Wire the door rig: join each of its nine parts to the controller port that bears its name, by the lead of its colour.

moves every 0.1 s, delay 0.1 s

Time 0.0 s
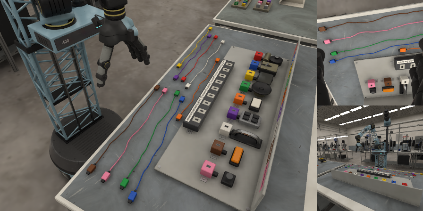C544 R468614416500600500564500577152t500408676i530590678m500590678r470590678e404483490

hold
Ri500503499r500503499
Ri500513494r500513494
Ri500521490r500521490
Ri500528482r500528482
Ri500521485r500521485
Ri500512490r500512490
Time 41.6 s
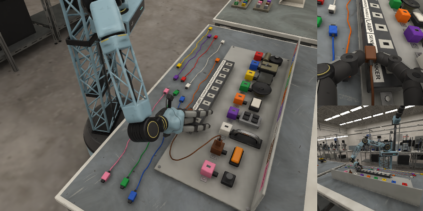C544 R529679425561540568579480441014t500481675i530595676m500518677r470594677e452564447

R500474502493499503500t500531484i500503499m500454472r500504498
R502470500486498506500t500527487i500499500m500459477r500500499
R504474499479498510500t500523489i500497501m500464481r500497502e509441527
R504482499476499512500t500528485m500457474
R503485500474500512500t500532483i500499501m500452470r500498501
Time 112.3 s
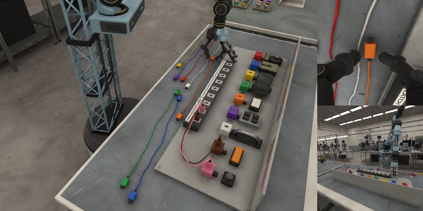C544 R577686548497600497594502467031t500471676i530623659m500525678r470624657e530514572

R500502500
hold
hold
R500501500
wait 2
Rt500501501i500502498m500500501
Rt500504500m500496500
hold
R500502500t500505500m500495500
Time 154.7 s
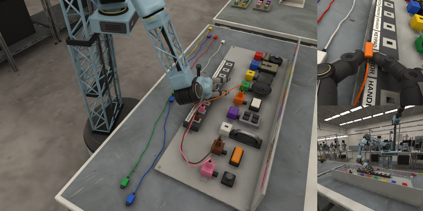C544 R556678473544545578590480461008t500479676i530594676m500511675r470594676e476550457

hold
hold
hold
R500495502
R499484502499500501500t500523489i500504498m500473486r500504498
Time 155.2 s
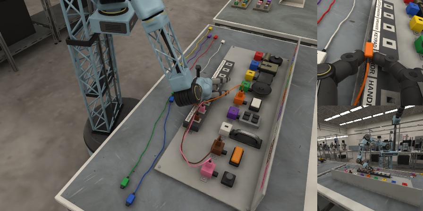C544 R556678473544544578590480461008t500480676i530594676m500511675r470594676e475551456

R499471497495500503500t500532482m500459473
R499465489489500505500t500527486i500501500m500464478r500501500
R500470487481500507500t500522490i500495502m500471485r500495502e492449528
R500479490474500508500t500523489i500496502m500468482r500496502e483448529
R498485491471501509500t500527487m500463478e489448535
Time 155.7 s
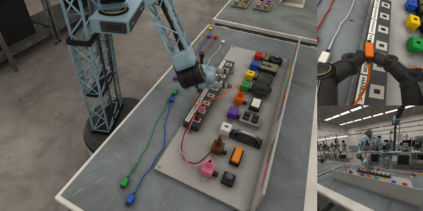C544 R556666470540562568591480465007t500481676i530595676m500512676r470595676e474534465

R499487491470501510500t500532483m500456471e506448546
R500489492470502512500t500536480i500501500m500452466r500501500e517451553
R500490492471503513500t500537478m500450463e519458552
R499492491474503513500e519468546
R500495492477503512500e523477542
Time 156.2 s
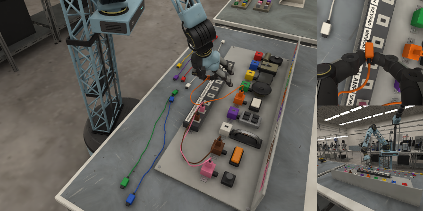C544 R555661465528591531594481471007t500482675i530594677m500512676r470594677e475509487

R501497493479503511500e527482540
R501497494481504510500e529487538
R500498495483504510500e530491536
R500500494484504510500e531495535
R500501495485503510500e533498534
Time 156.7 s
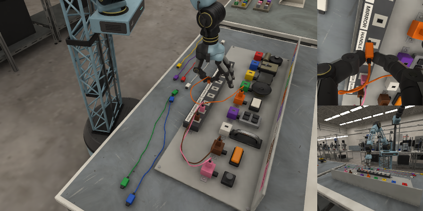C544 R555659460510599493595488470006t500482675i530595677m500512676r470595677e487501505

R499501495485504510500e534501533
R499501494485505510500e534504532
R500501494485505511500e534507529
R500502493483505512500e538512528
R500504491480506514500e542518526
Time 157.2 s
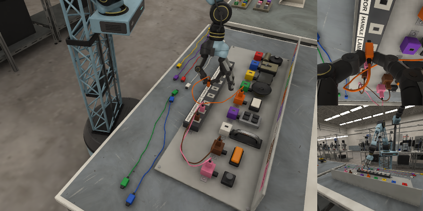C544 R555659456493595469594496465006t500482675i530595677m500512676r470595677e502502520

R499507486480507514500e544525521
R498513477485506512500e542530512
R496518473490503508500e534530503
R496520480e524524498
R497516491498500502500t500537478m500451465
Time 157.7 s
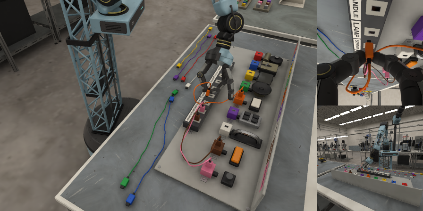C544 R553665446474582449591503458006t500482675i530595677m500512676r470595677e520513527

R499508498t500536479m500452466
Rt500532483i500497501m500458473r500497501
Rt500527487i500494502m500464480r500494502
Rt500522490i500493502m500471485
R499501500t500518492i500496501m500476489
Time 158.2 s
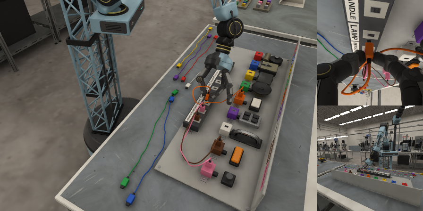C544 R553668445473581448591503458007t500482675i530591678m500512676r470591678e524517527

Ri500501500r500501500
R499503501499501500500i500504499r500503499
R500504501499502500500
R500505501499502500500i500503499r500503499
R499504499
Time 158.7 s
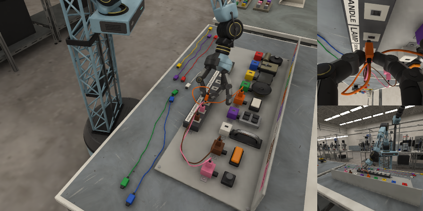C544 R553669446472580448590503456008t500481676i530592678m500512676r470592678e525518527

R499504499500501500500
R500503500
R500504500
R500504500
R499504500
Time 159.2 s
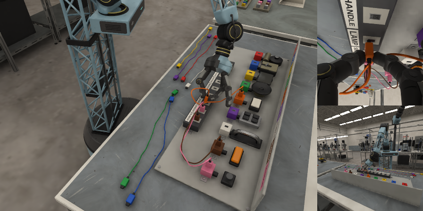C544 R553671445471580448589503455008t500481676i530593677m500512676r470594677e526519527

R500505500t500520491i500501499m500473487r500501499
Rt500524489m500468483
Rt500528486m500463478
Rt500531484m500458474
Rt500534481i500501500m500454469
R499505500t500537478m500451464
R499507499
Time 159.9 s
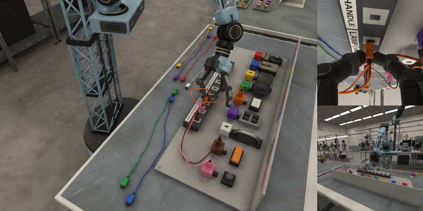C544 R553671445471580448589503455007t500482675i530594676m500512676r470595676e527520527

R499509499
R500511500t500536479
R500513500
R499514500
R499515500
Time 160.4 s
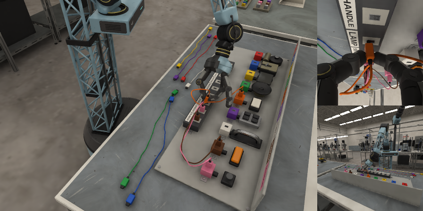C544 R553672445471580447589503455006t500483674i530595676m500513676r470595676e527520527

R499515500
hold
R499512501
R499509501
hold
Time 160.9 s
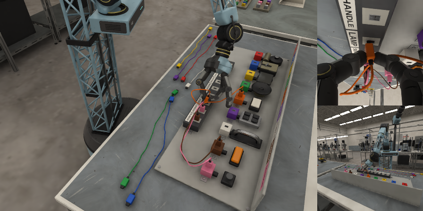C544 R553672445471580447589503455006t500484674i530595676m500514676r470595676e528520527

hold
R499511500
R499513500
R499514500
R499516500
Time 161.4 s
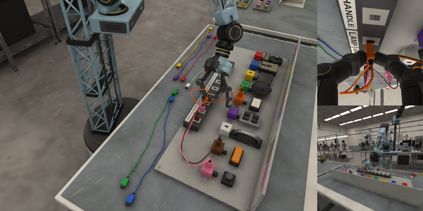C544 R553672445471580447589503455006t500484674i530595676m500514676r470595676e528520527

R499517500
R499518500
hold
R499517500
R499513500
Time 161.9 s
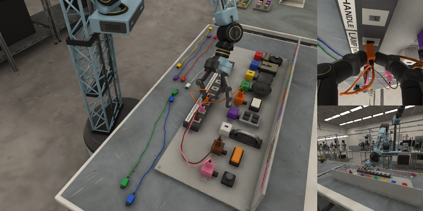C544 R553672445471580447589503455006t500485673i530595676m500514676r470595676e528521527

R499510501
R499509501
hold
hold
R500505501
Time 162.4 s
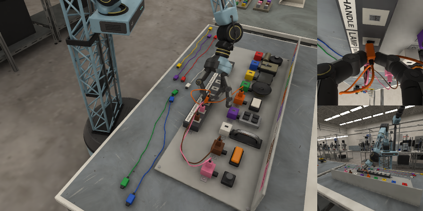C544 R553672445471580447589503455006t500485673i530595676m500514676r470595676e527520527

R500501501
R500498501
R500495501
R500493500t500533482i500499500m500451468r500499500
R500492500t500529485i500495502m500457474r500496502
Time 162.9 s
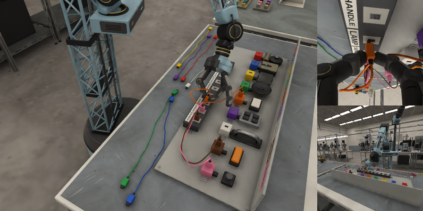C544 R553671445471580448589503455006t500484674i530595676m500514676r470595676e527519527

Rt500524489i500493503m500464481r500491503
Rt500519492i500493503m500471486
R499503500t500516494i500498501m500475489r500498501
R499505499i500502499r500504499
R499505499t500517493i500504498r500506498
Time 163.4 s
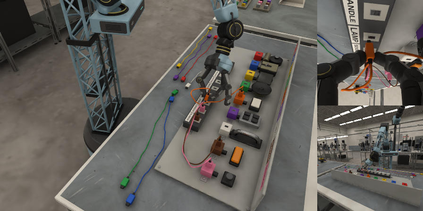C544 R553670445471580448589503455008t500483675i530588679m500514677r470588679e526518527

R499503497i500505498
R498502496
R497501494
R497500493r500502499
R497500492
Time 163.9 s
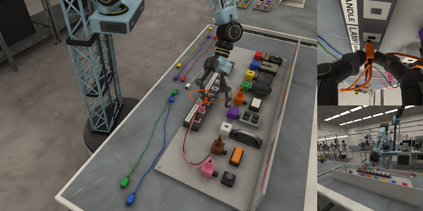C544 R552671444471580448589503455008t500482675i530593677m500514677r470593677e526519526

R497499495
R499497498
R502495504e495495500
R504494508
R504497509
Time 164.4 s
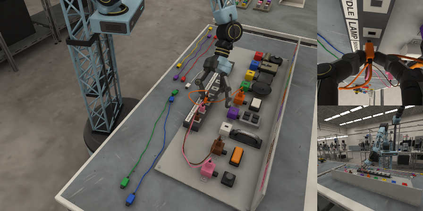C544 R551669443472580448589503455008t500482675i530593677m500514677r470594676e525519525

R504500509
R503501506
hold
hold
hold
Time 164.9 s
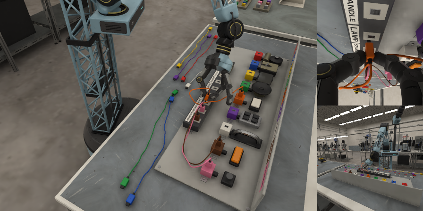C544 R553669445471580448589503455008t500482675i530593677m500514677r470594676e525518527

R499501500499500499500
R499502500497501498500
R499502501496501497500
R500502502496501497500
R500501501497501497500i500501499
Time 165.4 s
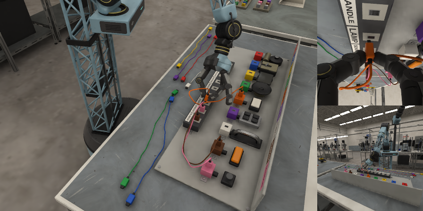C544 R553670445473579445589498454008t500482675i530593677m500514677r470594676e526518529

R500501500498501498500
R500502500
R499503500
R499504500
R500504500
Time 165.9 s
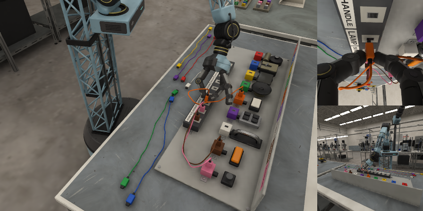C544 R552671446474578443588495453008t500482675i530594676m500514677r470594676e528519532

R500505500
R500504500
R499503500t500519491m500472486
Rt500523489m500467482
Rt500526487m500462478
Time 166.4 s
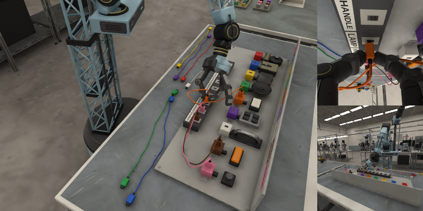C544 R552672446474578443588495453008t500483675i530594676m500514676r470594676e529520532

Rt500530484m500457473
R500503499t500534480m500451466
R500506499t500536479m500449464
R500508499
R499510499
R499512499
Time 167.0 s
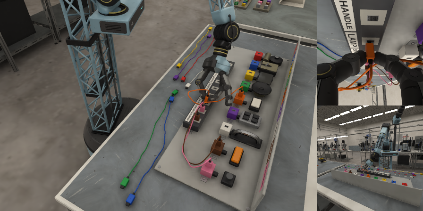C544 R552672445474578443588495453006t500484674i530594676m500513676r470594676e530520532

R499514499
R500515498
R500515498
hold
R500512498
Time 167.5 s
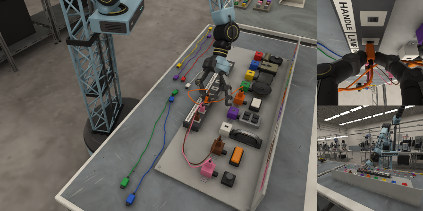C544 R552672446474578443588495453006t500484674i530594676m500514676r470594676e530521532

R500509499
hold
hold
R499511498
R499513498
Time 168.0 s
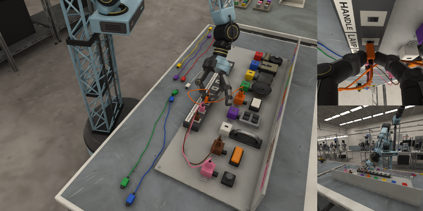C544 R552672446474578443588495453006t500484674i530594676m500514676r470594676e530521532

R499515498
R500516498
R499517498
R499518498
hold
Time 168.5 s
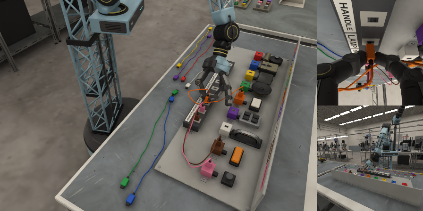C544 R552672446474578443588495453006t500485674i530594676m500514676r470594676e530521533

hold
R500514498
R500510498
R500509498
hold
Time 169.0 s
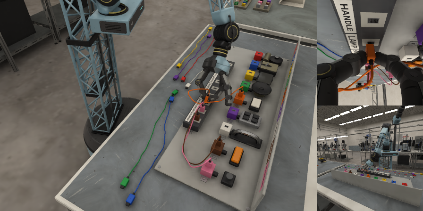C544 R552672446474578443588495453006t500485673i530594676m500514676r470594676e530521533

hold
R500505499
R500500499
R500497499
R500494500
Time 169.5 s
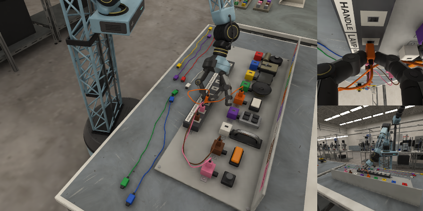C544 R552672446474578443588495453006t500484674i530594676m500514676r470594676e530520532

R500492500t500530484i500498501m500454470r500498501
R500492500t500526487i500493503m500460476r500493503
Rt500521491i500492503m500467483r500492503
Rt500516494i500495502m500474488r500495502
R500503500i500501500r500501500
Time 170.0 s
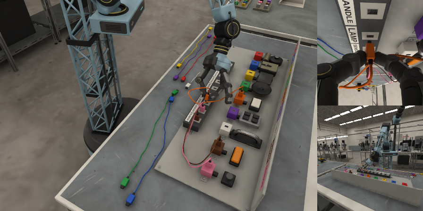C544 R552669445475578443588495453007t500484674i530589678m500514677r470589678e528518533

R500505500i500504499r500505498
R501505501i500505498r500505498
R502503503
R502501505
R503501506
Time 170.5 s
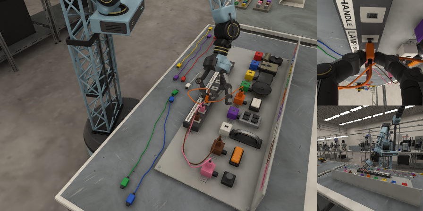C544 R553670446474578443588495453008t500483675i530592677m500514677r470592677e529519533

R504501507i500501500r500502499
R505500507e500499500
R503498505
R500497501
R498496497
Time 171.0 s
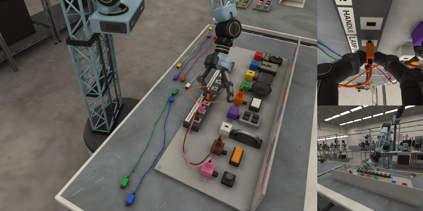C544 R555670449474578443588495453008t500483675i530594677m500514677r470594676e529519534

R496495493
R495496491
R495499491
R497501495
R498501498
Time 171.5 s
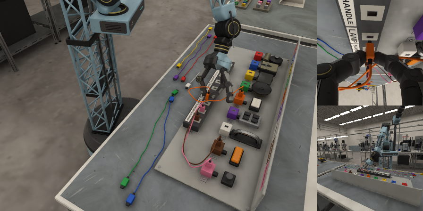C544 R553669446475578443588495453008t500483675i530594677m500514677r470594676e527518532

hold
hold
R500501500501500501500
R500502499503500501500
R500503499503500501500
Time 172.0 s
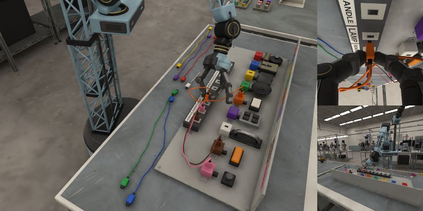C544 R552669446474579444588496453008t500483675i530594677m500514677r470594676e527518532

R500502499503500501500
R500503500
R500503500
R500504501
R501504501
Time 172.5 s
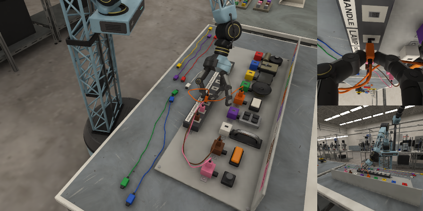C544 R552671445473580447588499453008t500483675i530594677m500514677r470594676e527519528

R500504500
R500504499
hold
R500503500t500521491i500501499m500469484
Rt500524488m500464480
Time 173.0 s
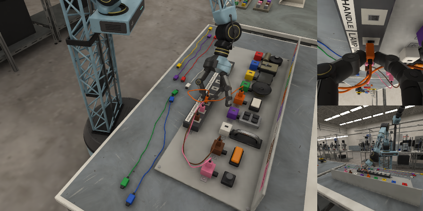C544 R552672445473580447588499453008t500483675i530594677m500514677r470594676e527519528

Rt500528485m500459475
Rt500533482m500453468
R499505499t500535479m500449463
R499508499
R499510499
